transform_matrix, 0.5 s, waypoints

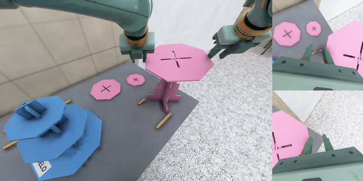R 538 -314 289, 51 -12 -85, -8 -99 9, 34. L 557 -12 262, 52 -8 -85, -4 -100 7, 34. Base. Head 0 46. Camera 176 0 465, 70 0 -72, 0 -100 0
right matrix: 0.855 -0.077 0.513 0.538 -0.017 -0.993 -0.119 -0.314 0.519 0.093 -0.850 0.289; gripper: 0.034
left matrix: 0.854 -0.040 0.519 0.557 0.003 -0.997 -0.080 -0.012 0.521 0.070 -0.851 0.262; gripper: 0.034
base: 0.000 0.000 0.000
head: -0.001 0.798

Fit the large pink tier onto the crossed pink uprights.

right matrix: 0.901 -0.057 0.429 0.538 -0.063 -0.998 -0.001 -0.307 0.429 -0.026 -0.903 0.244; gripper: 0.036
left matrix: 0.900 -0.052 0.433 0.555 -0.052 -0.999 -0.012 -0.019 0.433 -0.012 -0.901 0.249; gripper: 0.036
